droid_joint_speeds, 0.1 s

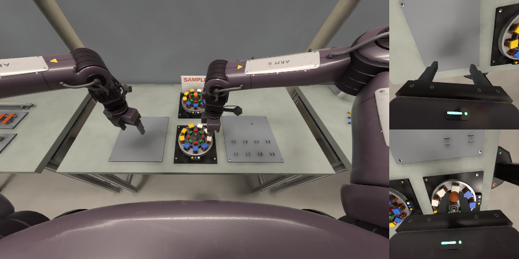R joints 107 21 -115 101 -70 13 79, 460 -72 110, -1 -1 -100, -100 1 1, 23. L joints 121 54 -126 112 -74 12 -50, 448 265 144, 1 0 -100, -25 -97 0, 80. Torso joints 779. Base. Head 0 55. Camera 128 1 610, 56 0 -83, 0 -100 0

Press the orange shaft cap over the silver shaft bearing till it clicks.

[-0.10, -0.52, 0.08, -0.42, 0.00, 0.09, 0.14, 1.00, 0.02, 0.00, 0.01, 0.00, -0.02, 0.01, 0.00, 0.28, -0.008, 0.000, 0.000, 0.00, 0.00, 0.00]
